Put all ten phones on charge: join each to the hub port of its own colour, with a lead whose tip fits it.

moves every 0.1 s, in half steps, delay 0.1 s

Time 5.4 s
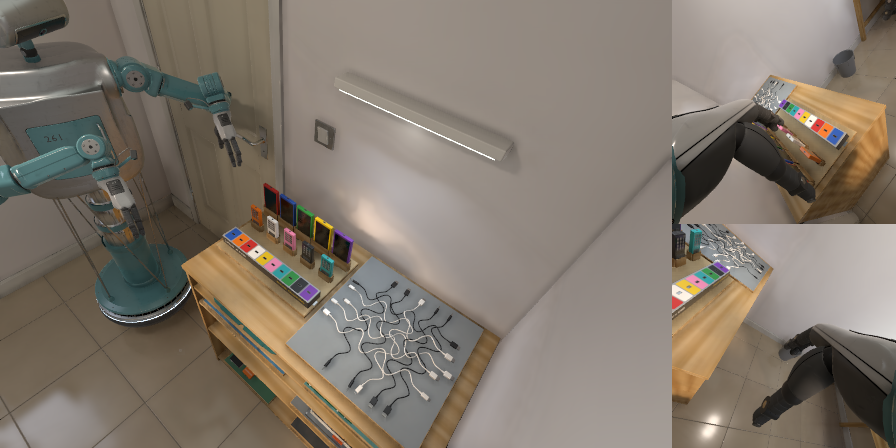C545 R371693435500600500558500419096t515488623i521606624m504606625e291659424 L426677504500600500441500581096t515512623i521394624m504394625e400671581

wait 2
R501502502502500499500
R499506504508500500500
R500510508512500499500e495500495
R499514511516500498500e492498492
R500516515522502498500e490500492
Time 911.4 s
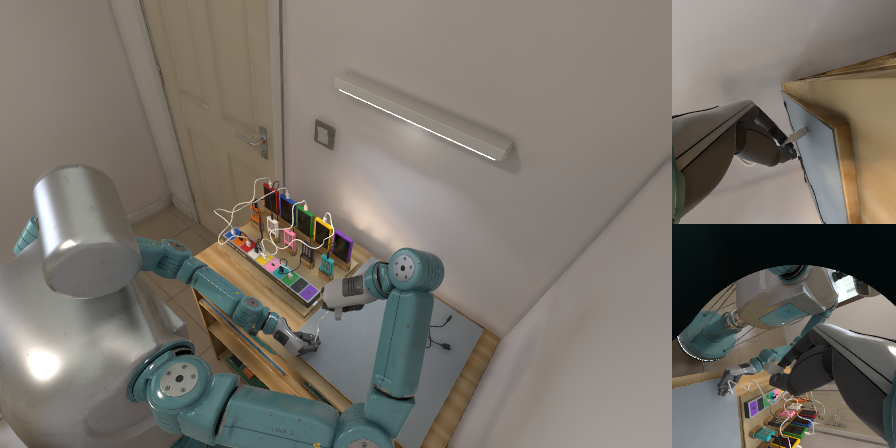C545 R519654347500596529400500499002t516535625i516559626m507545563e528653287 L510745373581548534455513588000t515460625i516447626m507456575e400708413

Lt500496499m500500497
Lm500500497
Lt500499499i500502499
Lt500509500i499490501m500500501
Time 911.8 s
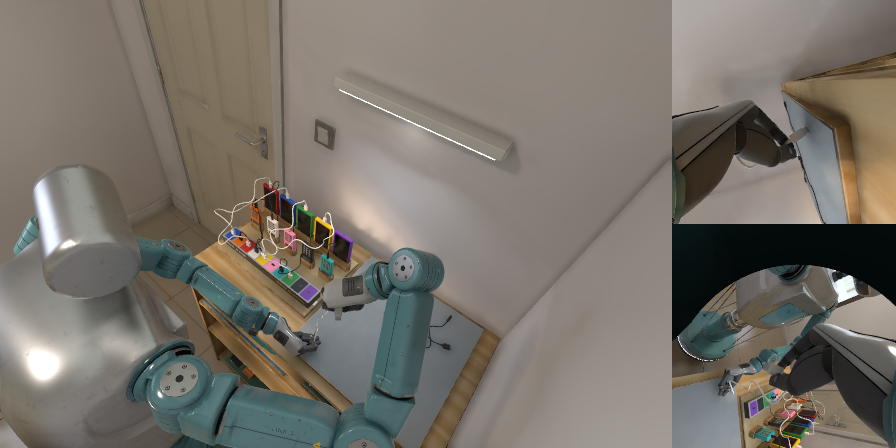C545 R519654347500596529400500499002t516535625i516559626m507545563e528653287 L510745373581548534455513588000t515460625i517449626m507456571e400708413

Lt500521500i498476501m500500503
Lt500523500i498476500m500500504
Li499480498
hold
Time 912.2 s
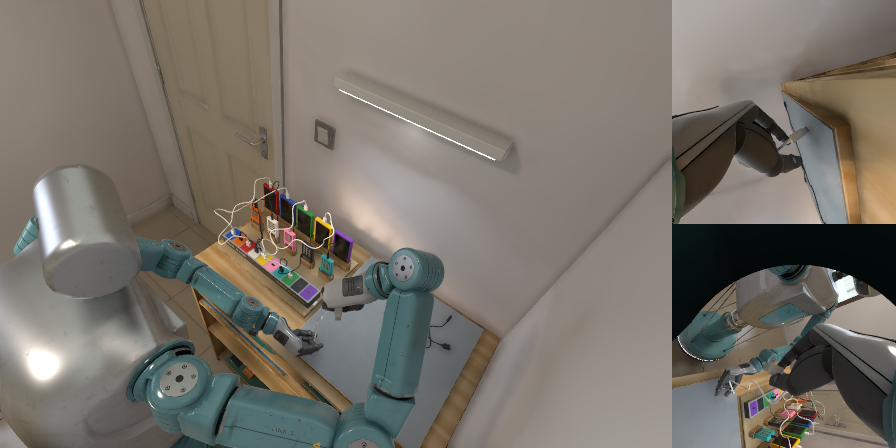C545 R519654347500596529400500499002t516535625i516559626m507545563e528653287 L510745373581548534455513588019t515477625i515432627m507456573e400708413

hold
hold
hold
hold
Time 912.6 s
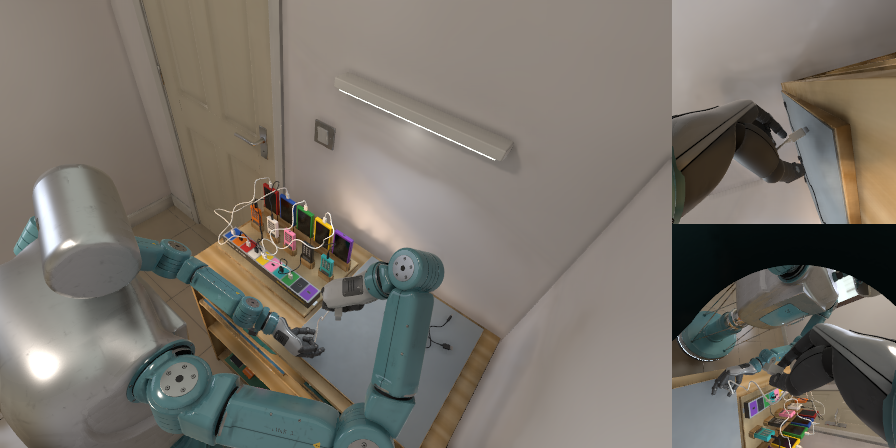C545 R519654347500596529400500499002t516535625i516559626m507545563e528653287 L510745373581548534455513588032t515485624i515421625m507456575e400708413

L498498499
L495498497
L490494493
L483492489501502503500
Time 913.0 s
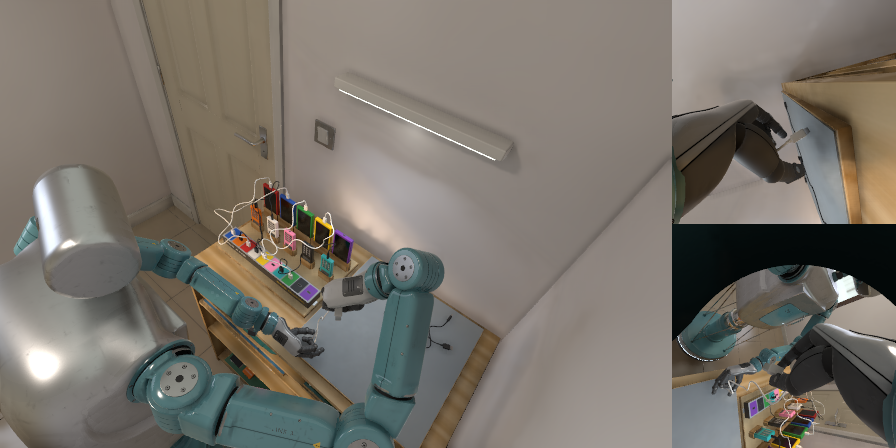C545 R519654347500596529400500499002t516535625i516559626m507545563e528653287 L510745373581548534455512588032t515486624i515421625m507456575e400708413

L483488489500506507500
L487484494500512514500
L489480498500518522500
L492478502499520526500
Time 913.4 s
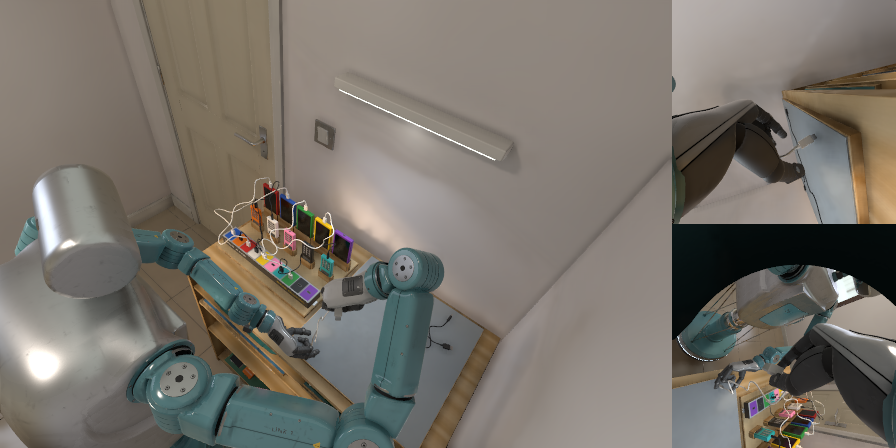C545 R519654347500596529400500499002t516535625i516559626m507545563e528653287 L507742371579554529460509591032t515486624i515421625m507456575e402703418

L493478503498522528500
L494480505500522529500
L495480504499522526500
L496480502499520526500
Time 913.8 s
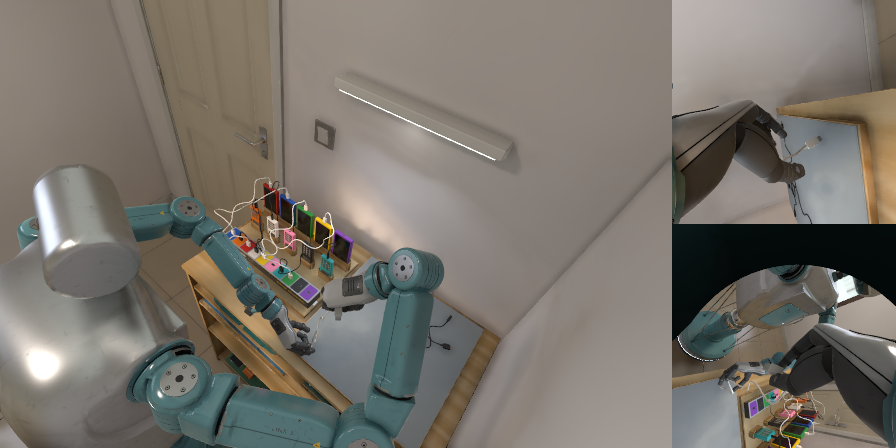C545 R519654347500596529400500499002t516535625i516559626m507545563e528653287 L505738371571568517474503596032t515486624i515421625m507456575e413679427

L497482505500516522500
L498486506500510514500
L499492504499506509500
L499498502499502504500
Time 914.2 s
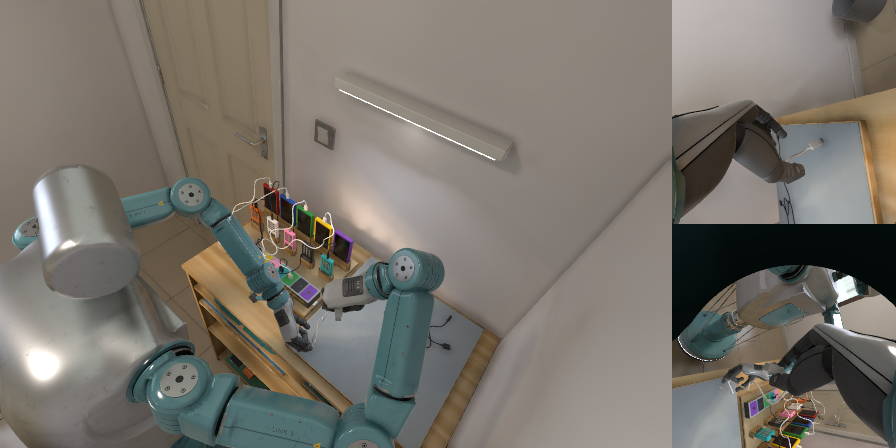C545 R519654347500596529400500499002t516535625i516559626m507545563e528653287 L504736371563577510484501599032t515486624i515421625m507456575e423654421

hold
hold
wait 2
Rt504526489 L498504499498502496500t500493500i500506500
L498510499496504492500i500511500
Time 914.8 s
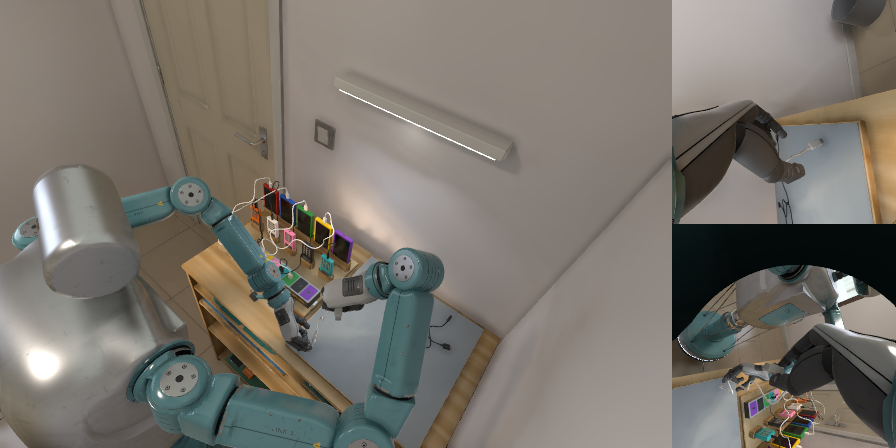C545 R519654347500596529400500499002t516535625i516559626m507545563e528653287 L504736371562578510484500599032t515486624i515421625m507456575e424651419

L497518501492510487500i500507500
L495526504486514481500t500495500i500506500
L492532502484516477500t500496500e461592532
L493534503484516474500t500496500e458598522
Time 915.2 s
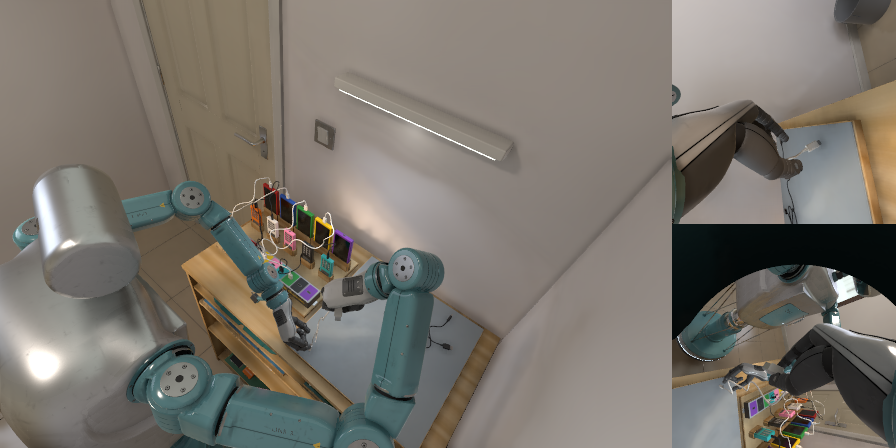C545 R519654347500596529400500499002t517535625i516559626m507545563e528653287 L503739371569572501491508599021t515479625i515430626m507456575e421661424

L496534502484514477500t500497499i500505499m500500499e464588507
L499530502487512479500t500498500i500501500m499500500e476572493
L507524500491510484500i500499500e490552483
L514516500494506491500e502534479
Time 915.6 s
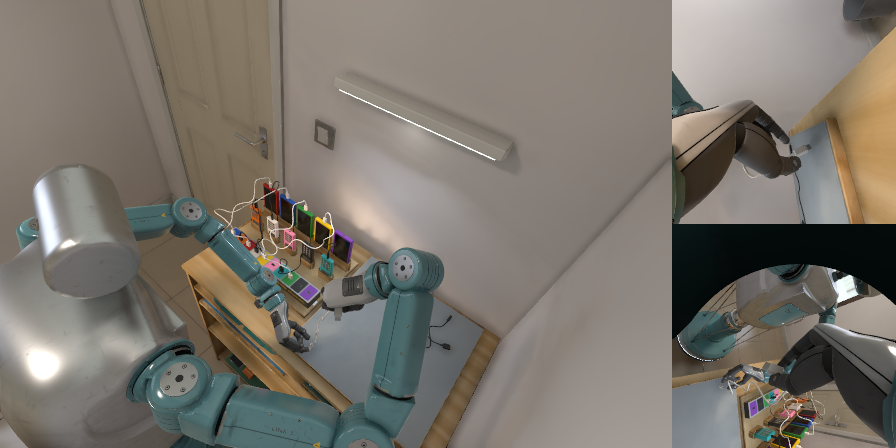C545 R519654347500596529400500499002t517535625i516559626m507545563e528653287 L503745371579559486504519598014t515474624i515434625m506456574e413680426

L514510497i500499500e505520482
L511504498e505510486
R500500500 L507502500e503504492
Rt502525490
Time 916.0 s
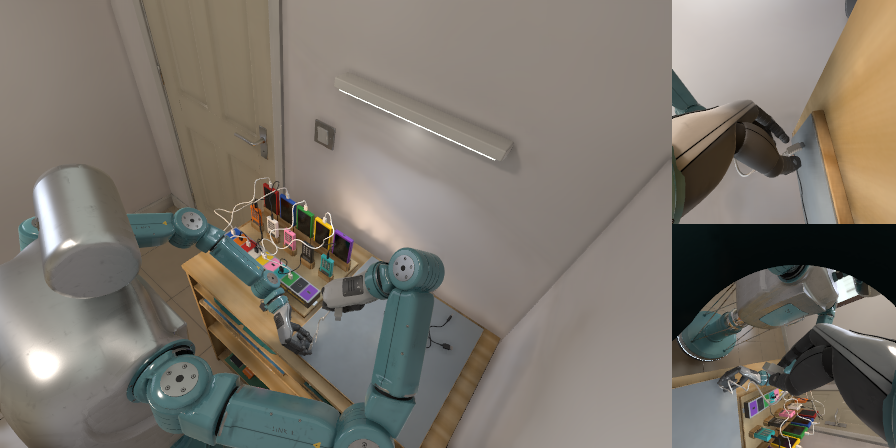C545 R519654347500596529400500499002t517535625i516559626m507545563e528653287 L505748371581555482507522597015t515474625i515432625m506456574e414685422

L500500500
hold
Lt500496500i500503500
Lt500494500i500505500
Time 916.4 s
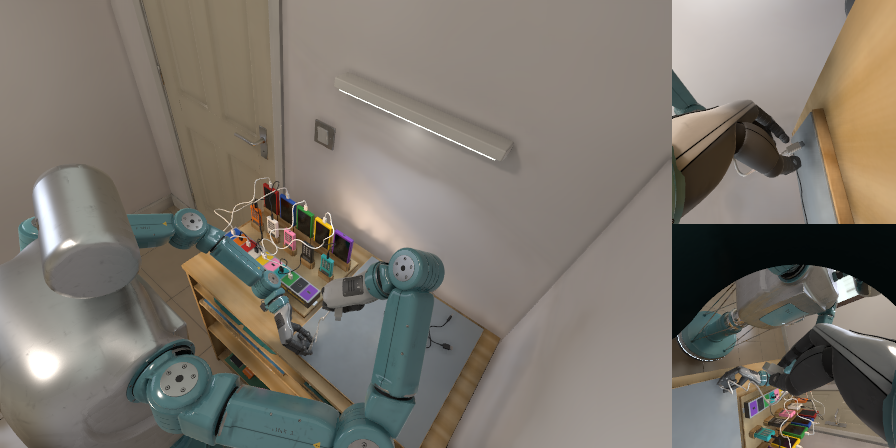C545 R519654347500596529400500499002t517535625i516559626m507545563e528653287 L506748371581555482507521597015t515474625i515432625m506456574e414685422

Li500505500
Lt500495500i500505500
Lt500495500i500505500
Lt500495500i500505500
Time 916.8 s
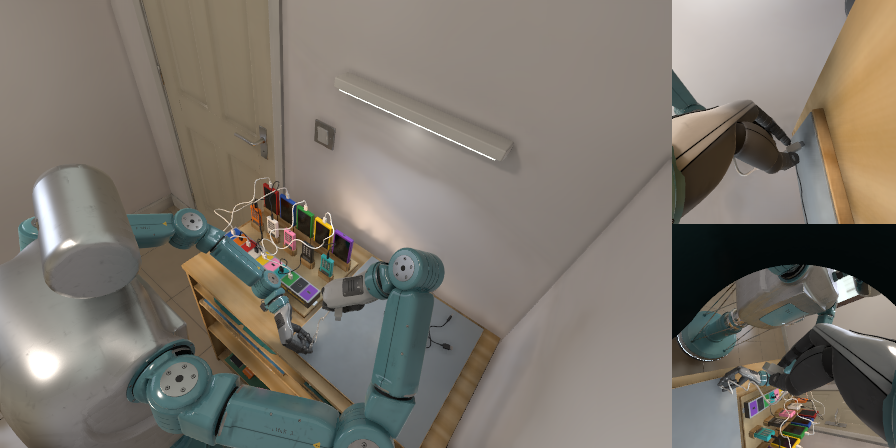C545 R519654347500596529400500499002t517535625i516559626m507545563e528653287 L506748371581555482507521597005t515468625i516438626m506456574e414685422

Lt500495500i501506500
Lt500498499i500502499
Lt500495498i501506498m501500499
Lt501491496i502509496m501500497
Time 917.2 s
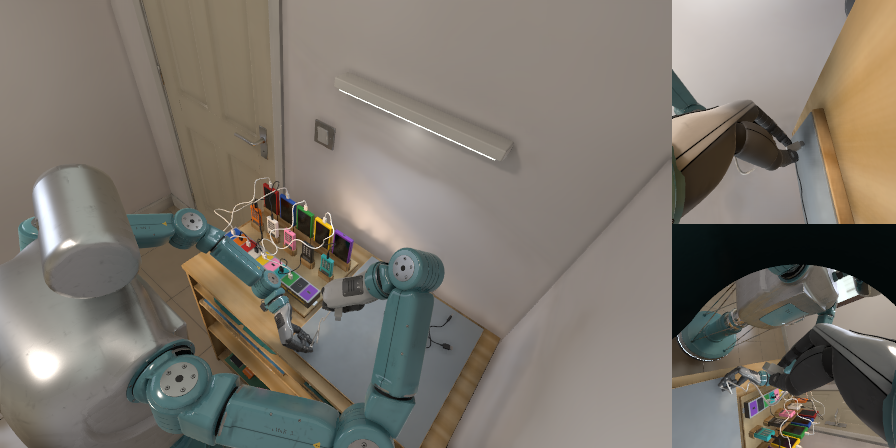C545 R519654347500596529400500499002t517535625i516559626m507545563e528653287 L506748371581555482507521597002t515465625i516441626m506456574e414685422

Lt501489496i502510496
Lm500500497
Lt501490497i501510497m500500497
Lm500500497
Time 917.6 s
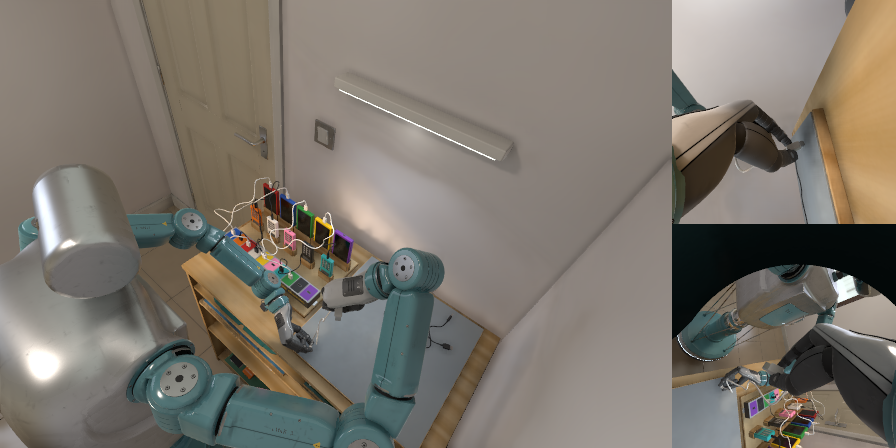C545 R519654347500596529400500499002t517535625i516559626m507545563e528653287 L506748371581555482507521597000t515464624i516442625m507456571e414685422

Lm500500497
hold
Lt501493498i501508498m500500498
Lt500497499i500503499m500500501
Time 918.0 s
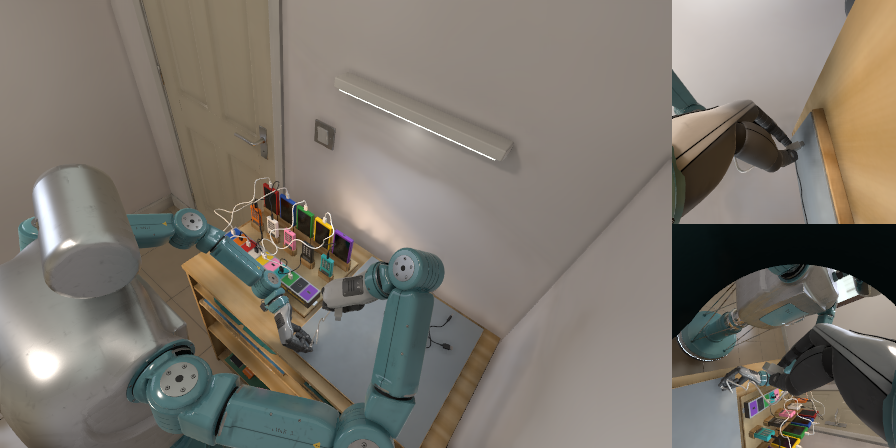C545 R519654347500596529400500499002t517535625i516559626m507545563e528653287 L506748371581555482507521597000t515464624i516442625m507456568e414685422

Lt500501500i500499500
Lt500501500i500499500
Lt500502500i500498500
Lt500502500i500498500
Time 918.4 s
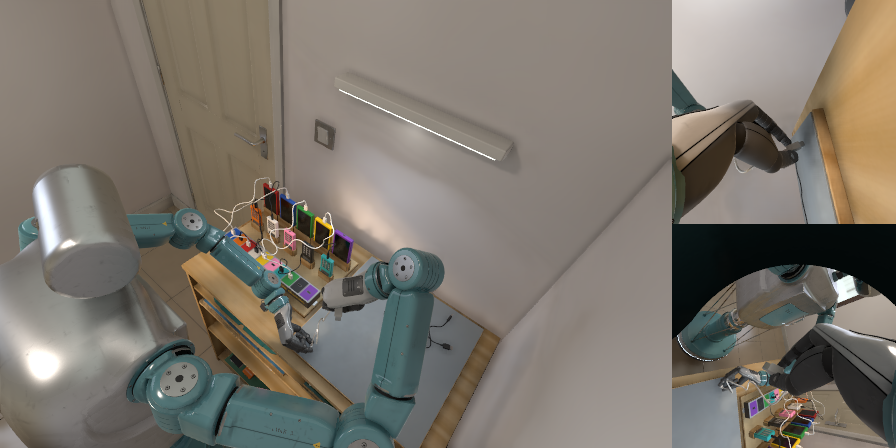C545 R519654347500596529400500499002t517535625i516559626m507545563e528653287 L506748371581555482507521597003t515466624i516440626m507456569e414685422

Lt500504500i500496500
Lt500503500m500500501
Lm500500502
Lt500501500
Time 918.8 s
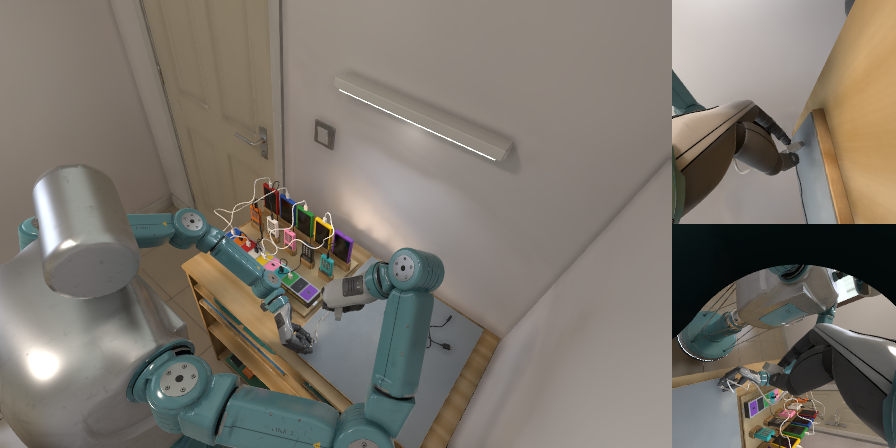C545 R519654347500596529400500499002t517535625i516559626m507545563e528653287 L506748371581555482507521597008t515469624i516437626m507456569e414685422

Rt501525490 Lt500501500m500500502
L504502498i499500500m500500502
L505504496m499500502
Lm499500502
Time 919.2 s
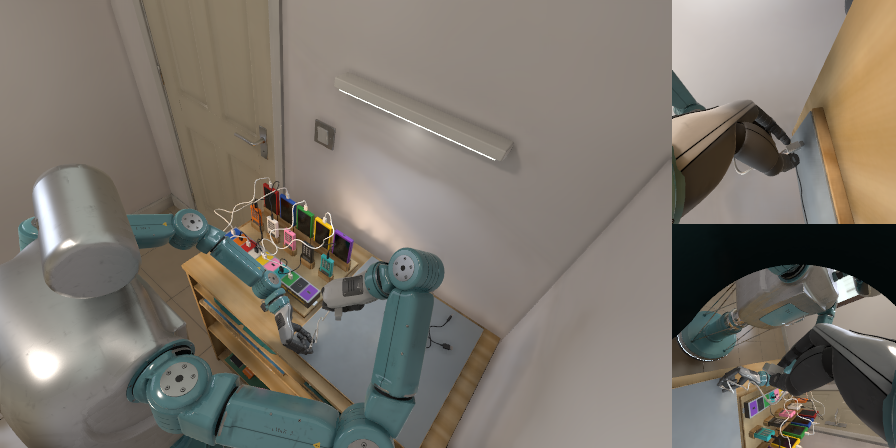C545 R519654347500596529400500499002t516535625i516559626m507545563e528653287 L506748371581555482507521597009t515470624i515436626m507456572e414685422

hold
hold
Lt500496501i501506500m500500501
hold
Lt500495500i501507500
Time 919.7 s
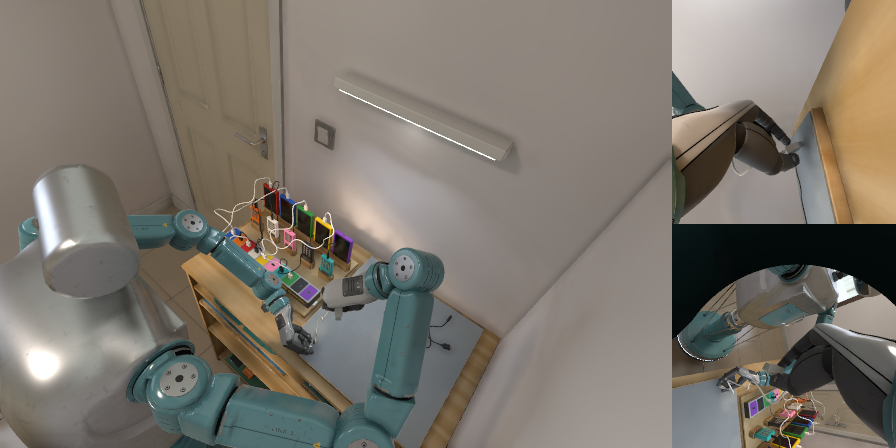C545 R519654347500596529400500499002t515535625i516559626m507545563e528653287 L506748370581555482507521597006t515469625i516439626m506456574e415685421

Lt500494500i501507500
Lt500498499i500503499
Lt501494498i501506497m500500499
Lt501490497i501509496m500500497
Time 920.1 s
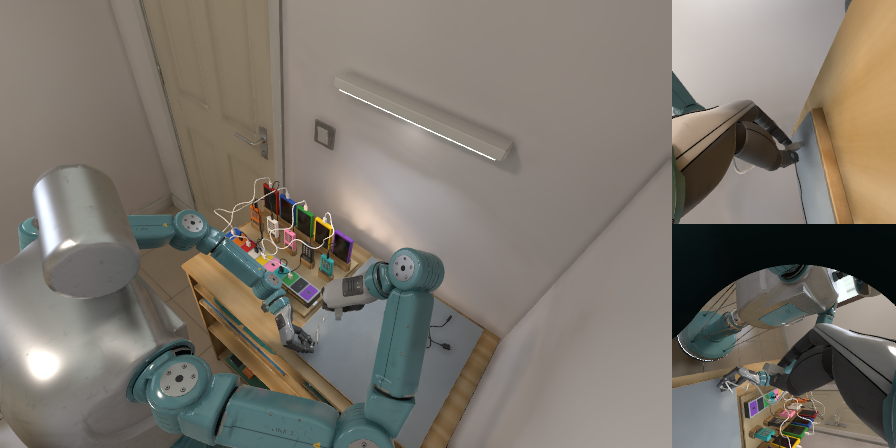C545 R519654347500596529400500499002t515535625i516559626m507545563e528653287 L506748370581555482507521597002t515466625i516443626m506456574e415685421

Lt501488496i502511496
Lm500500497
Lm500500497
Lm500500497
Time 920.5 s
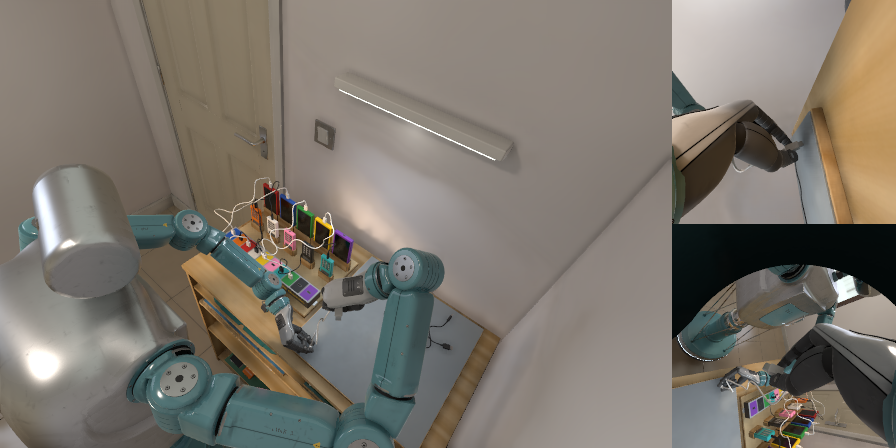C545 R519654347500596529400500499002t515535625i516559626m507545563e528653287 L506748370581555482507521597000t515465624i516443626m506456571e415685421

Lm500500497
hold
Lt502488497i502512496m500500497
L500498500501498498500t502481493i503520492m500500497
L500494500503492499500t503475490i504525488e488506511
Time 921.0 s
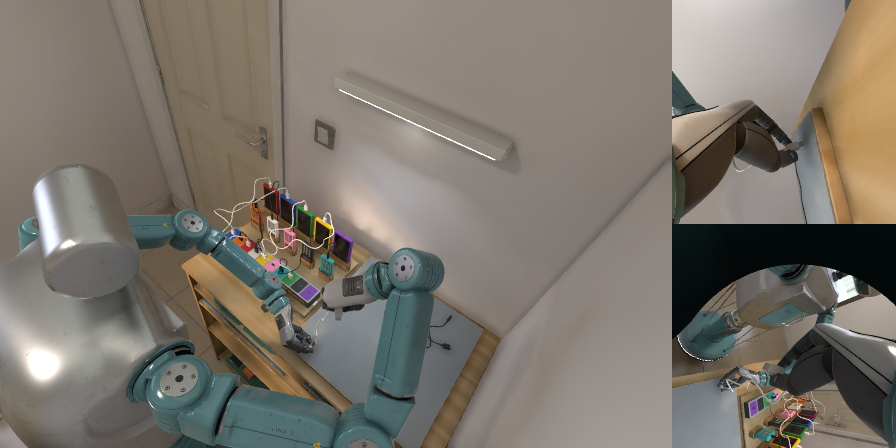C545 R519654347500596529400500499002t515535625i516559626m507545563e528653287 L506748370581555482507521597000t515465624i516443626m506456567e415685421

L499490502504484501500m500500497
L499484504507478500500t504474489i505525488m500499498
L498476506509472497500
L497472505511466498500
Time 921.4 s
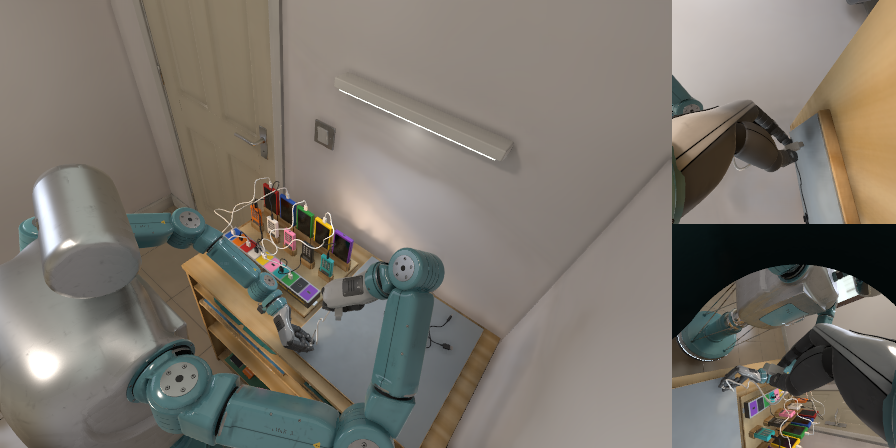C545 R519654347500596529400500499002t515535625i516559626m507545563e528653287 L506745371583556495494517598000t515464624i516444625m506455563e409687426

L496472507511464498500
L498472506512464496500e472536498
L499474509512464496500e481536489
L500472507511464498500e487536479
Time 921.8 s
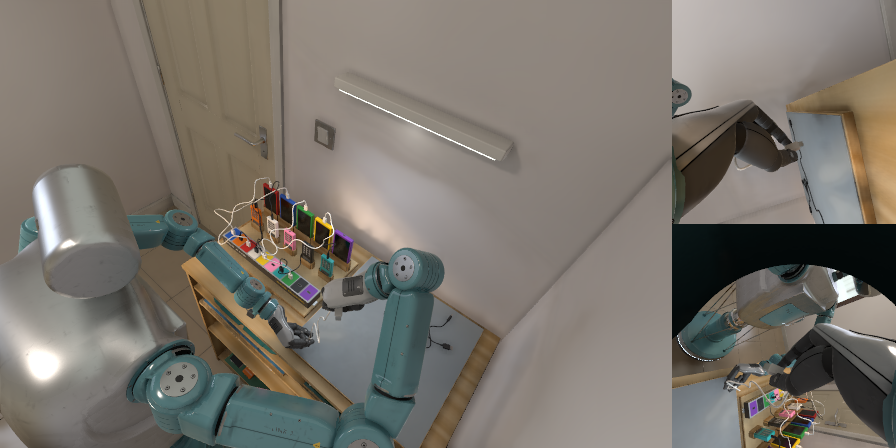C545 R519654347499596529400500499002t515535625i516559626m507545563e528653287 L505740373582554518472510596000t515464624i516444625m506455563e404693427

L497474508513464499500e494534474
L497472508511464498500e502528472
L494462513508468498500
L490450522506474502500
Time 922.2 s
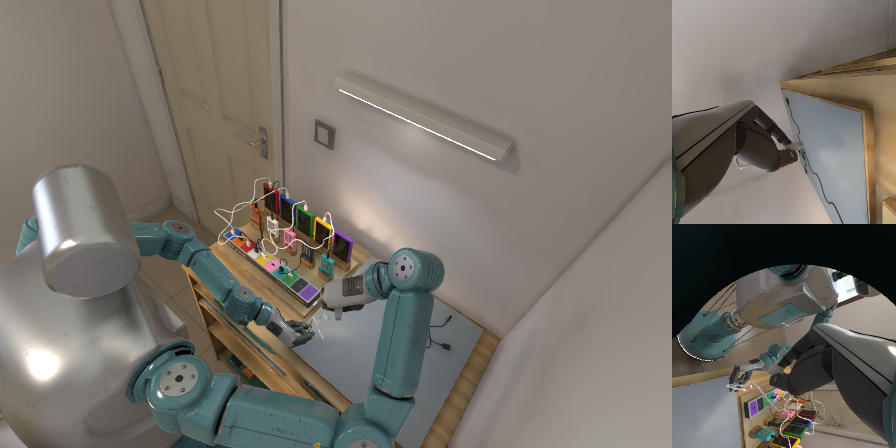C545 R519654347500596529400500499002t515535625i516559626m507545563e528653287 L505733376574550546446503584000t515464624i516444625m506455563e403700422

L481436531501482506500
L474424538497488508500e504446544
L470412545493492510500e498430557
L469408546492496512500
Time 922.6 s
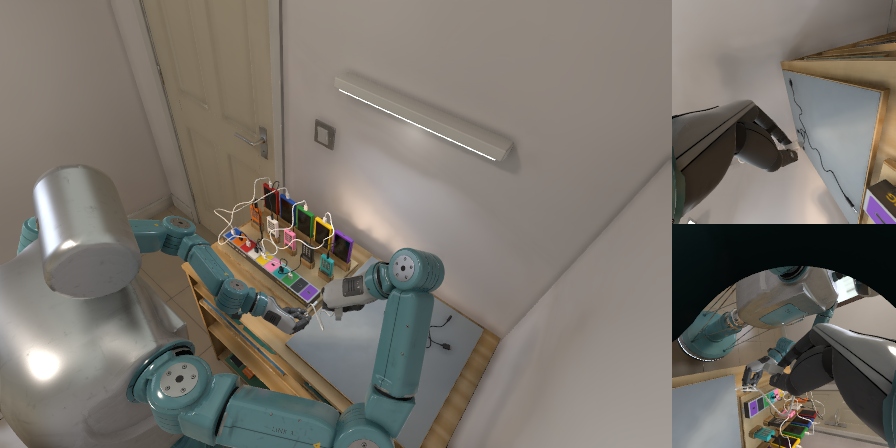C545 R519654347499596529400500499002t515535625i516559626m507545563e528653287 L501721382566552554437500577000t515464624i516444625m506455563e403694426

Rt503525490 L469414542492498512500
L473426537493498510500
L481444528494498505500
L488464518495498504500
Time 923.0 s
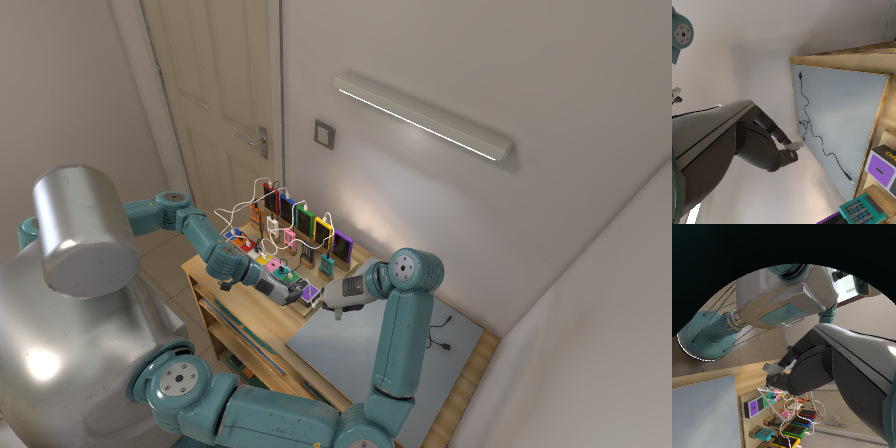C545 R519654347499596529400500499002t516535625i516559626m507545563e528653287 L493702392560560552435500576000t515464624i516444625m506455563e400678438

L493482510
hold
hold
hold
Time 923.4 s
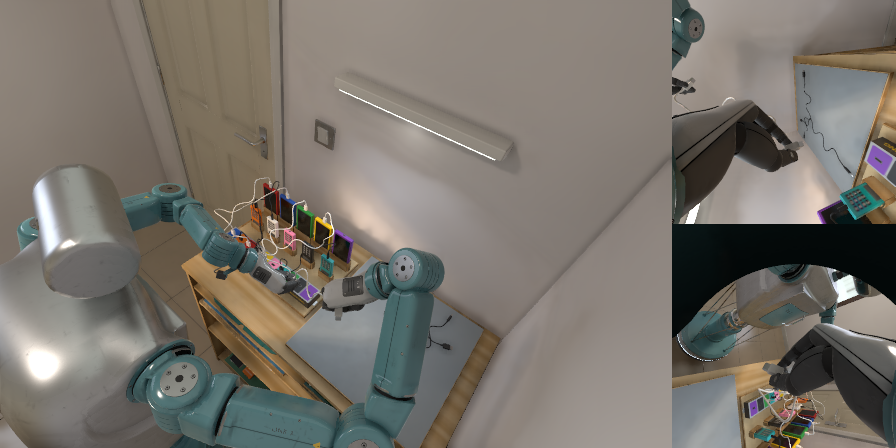C545 R519654347500596529400500499002t516535625i516559626m507545563e528653287 L492698394559562552434500575000t515464624i516444625m506455563e399677439

hold
hold
L502502501
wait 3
L503504495500504500500
L504512491498508499500
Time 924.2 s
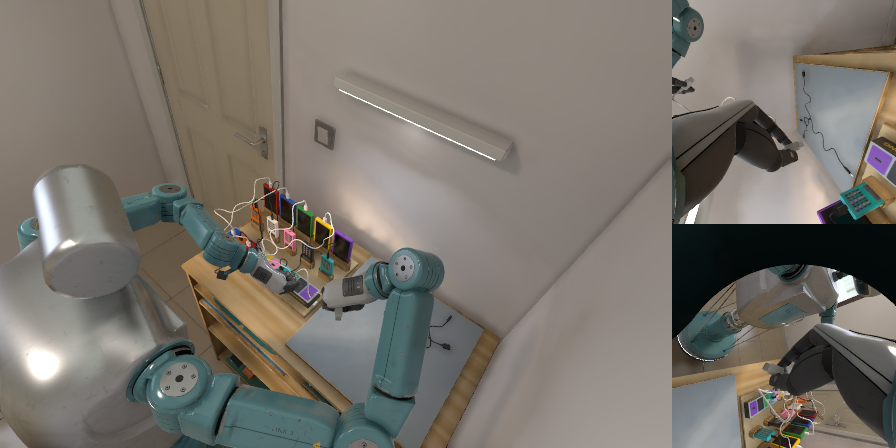C545 R519654347500596529400500499002t516535625i516559626m507545563e528653287 L492699394559562552434500575000t515464624i516444625m506455563e400677439

L508524484497516498500
L512534479493524496500
L515542474492530494500
L519548469492534494500
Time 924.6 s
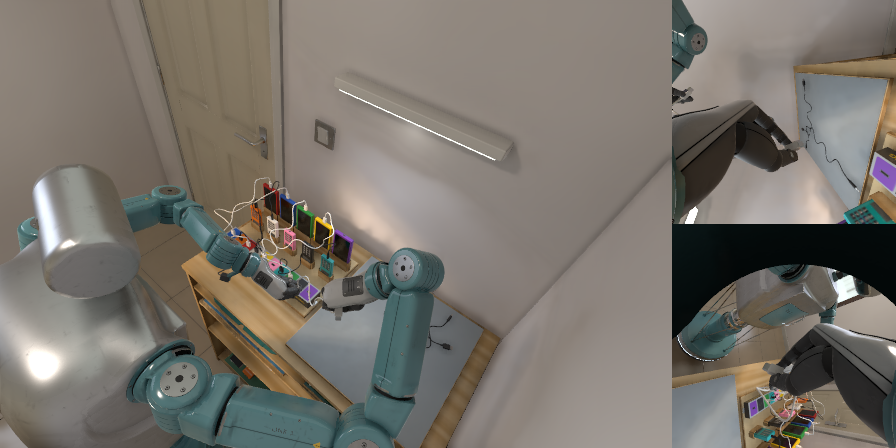C545 R519654347500596529400500499002t516535625i516559626m507545563e528653287 L494703390566562543443503582000t515464624i516444625m506455563e398679439

L521552466492536494500
L521552466492536494500
L521552466490536493500
L519550465490538493500
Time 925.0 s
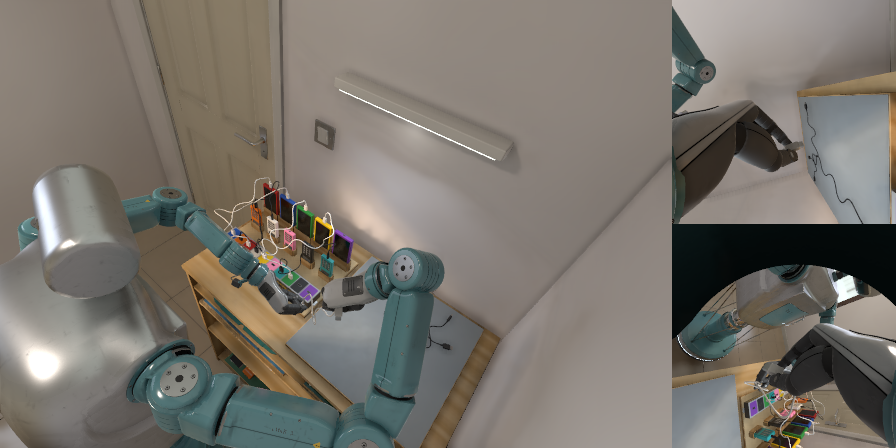C545 R519654347500596529400500499002t516535625i516559626m507545563e528653287 L500715382577561518469511594000t515464624i516444625m506455563e400678438

L521550466490536493500
L523550470492534494500e580418457
L520552475492530494500e569460448
L513556477493526496500e548508450
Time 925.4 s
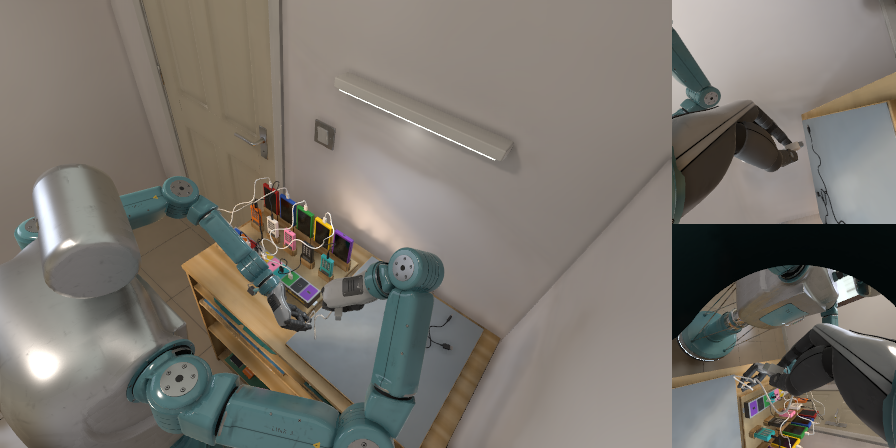C545 R519654347500596529400500499002t516535625i516559626m507545563e528653287 L504725375582557497492518598000t515464624i516444625m506455563e411666434

L508562484497518498500e524542461
L503564488498512499500e510558468
L502562494e501560474
L499554497e499552480
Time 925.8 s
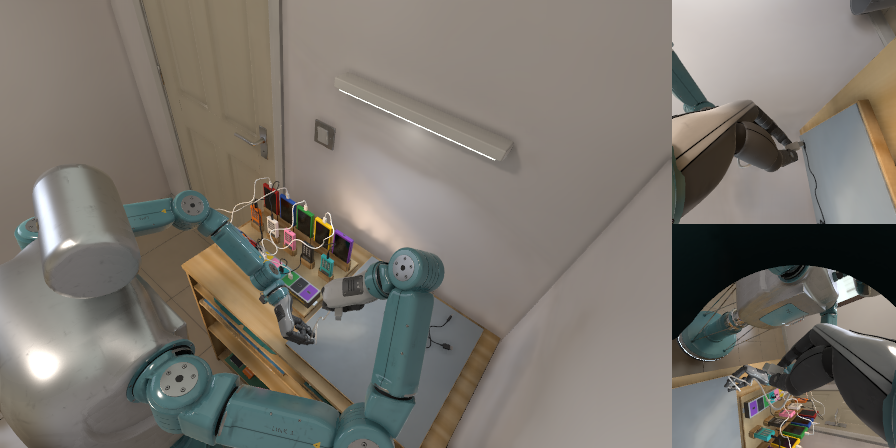C545 R519654348500596529400500499002t516535625i516559626m507545563e528653287 L506738371582555483506521598000t515464624i516444625m506455563e417672425

L500540500e496540485
L500528500e498528489
L500516500e497518493
L500510500e498512496
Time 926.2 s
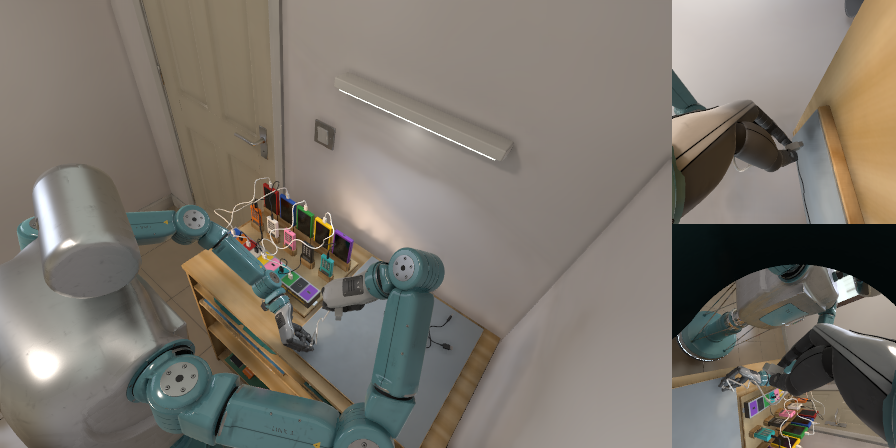C545 R519654347500596529400500499002t516535625i516559626m507545563e528653287 L506747370582555482507521598000t515464624i516444625m506455563e417681421

Le498506499
hold
hold
hold
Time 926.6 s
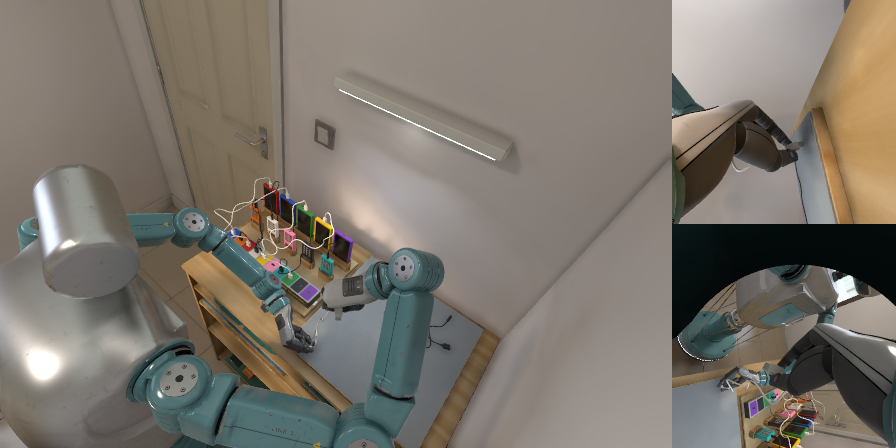C545 R519654347500596529400500499002t516535625i516559626m507545563e528653287 L506748370582555483507521598000t515464624i516444625m506455563e416682421

hold
Lt502486495i502513495
Lt499500500i500501500
Lt500501500i500499500
Lt500501500i500499500
Lt501501500i500498500
Lt501502500i500498500
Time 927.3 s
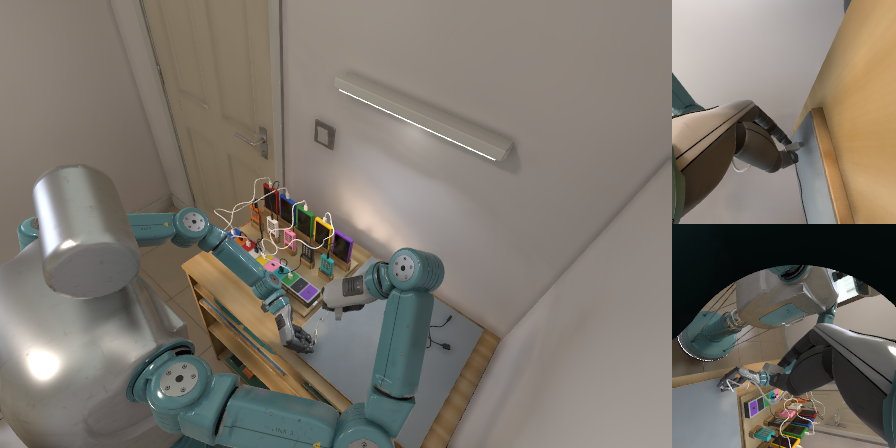C545 R519654347500596529400500499002t516535625i516559626m507545563e528653287 L506748370582555483507521598004t514467625i516442626m506455563e416682421

Lt500505499i499494499m500502503
Lt500504500m500500504
Lt500502500i499496500m500501507
Lm500500504
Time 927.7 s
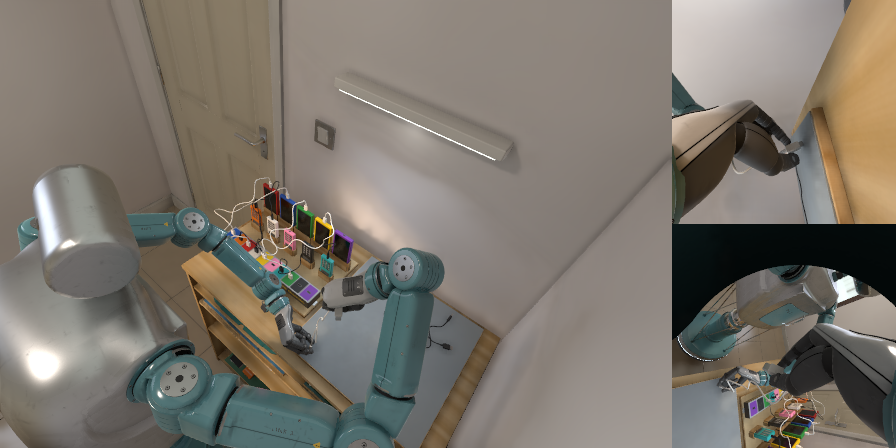C545 R519654347500596529400500499002t516535625i516559626m507545563e528653287 L506748370582555483507521598009t515471624i515437625m506456566e416682421

L498500499
L494498501m500500502
L493498500
Lm500500502
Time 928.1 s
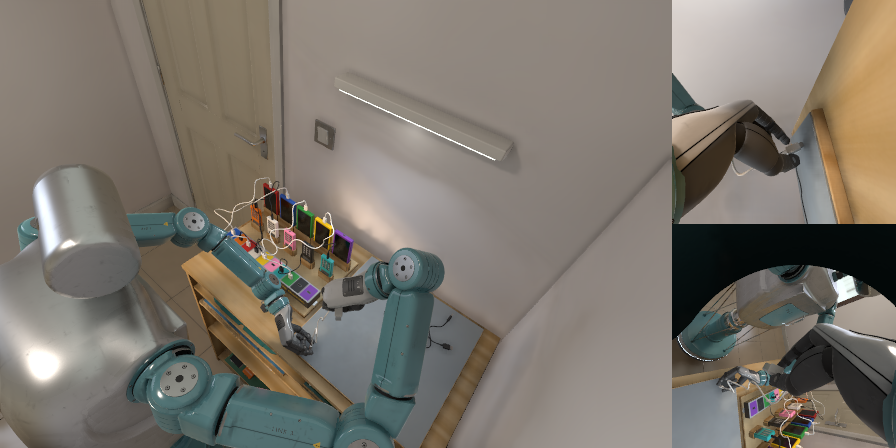C545 R519654347500596529400500499002t516535625i516559626m507545563e528653287 L506748370582555483507521598010t515471624i515435626m506456570e416682421

L499500502m500500502
Lm500500502
Lm500500502
Lt500495500i501505500m500500502
hold
Lt500495500i500506500
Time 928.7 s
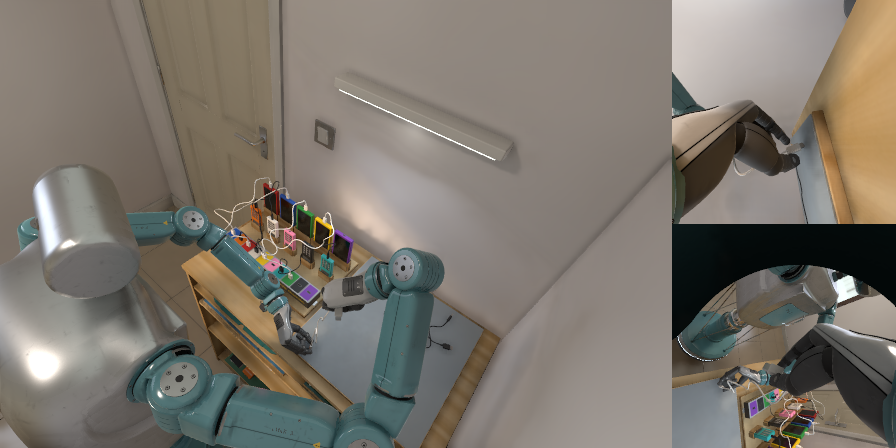C545 R519654347500596529400500499002t516535625i516559626m507545563e528653287 L505748370582555483507521598009t515470624i515436626m506457574e416682422

Lt500496500i500506500
Lt500496500i500506500
Lt500498499i500503499
Lt501494498i501506497m500500498
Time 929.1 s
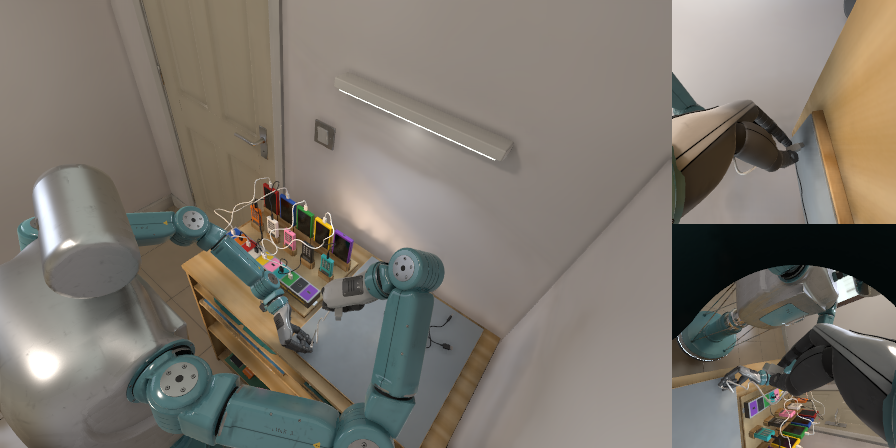C545 R519654347500596529400500499002t516535625i516559626m507545563e528653287 L505748370582555483507521598002t515466625i516442626m506457574e416682422

Lt501490497i502510496m500500497
Lt501489496m500500497
Li502510497m500500497
Lm500500497
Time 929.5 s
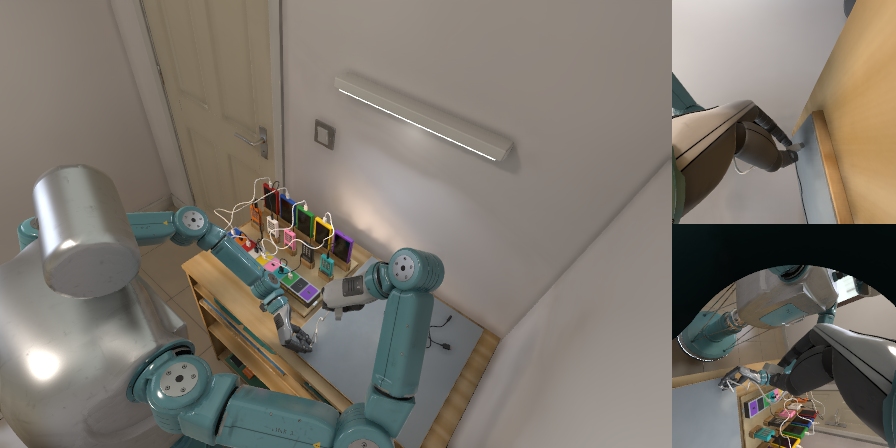C545 R519654347500596529400500499002t516535625i516559626m507545563e528653287 L505748370582555483507521598000t515465624i516443625m506456572e416682422

Lt501490497m500500497
Rt504526489 Lm500500497
Lt501495499i501505498m500500499
Lt500499500i499500500m500500502
